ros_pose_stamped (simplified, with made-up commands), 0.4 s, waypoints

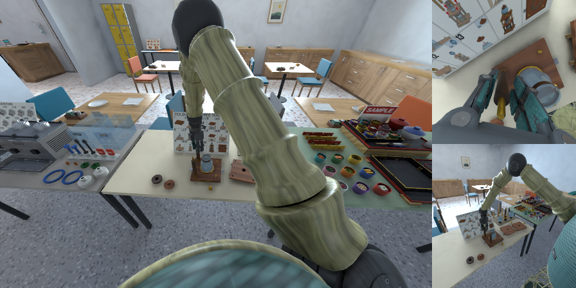R 795 -246 140, 0 0 -100, -98 -20 0, 34. Base. Head -27 41. Camera 126 -38 772, 67 -34 -66, -45 -89 0
pose: {position: {x: 0.7948, y: -0.2464, z: 0.1405}, orientation: {x: 0.776, y: -0.631, z: 0.002, w: 0.001}}
gripper: {position: 0.0336}
base: {forward: 0.0000, left: 0.0000, turn_left: 0.000}
head: {pan: -0.468, tilt: 0.714}

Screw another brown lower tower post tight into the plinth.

pose: {position: {x: 0.7948, y: -0.2453, z: 0.1407}, orientation: {x: 0.973, y: -0.231, z: 0.003, w: 0.001}}
base: {forward: 0.0000, left: 0.0000, turn_left: 0.001}
